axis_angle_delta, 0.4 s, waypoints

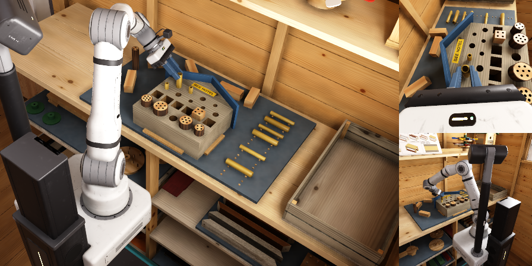R 525 82 1035, 19 -69 -70, -96 -27 0, 19. Base. Camera -523 -658 2049, 60 36 -71, 58 -81 9

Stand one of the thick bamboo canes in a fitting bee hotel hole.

position: 0.0 0.1 -3.3; rotation: -0.25 -0.79 0.57 0.2; gripper: 0.0
base: 0.0 0.0 0.0
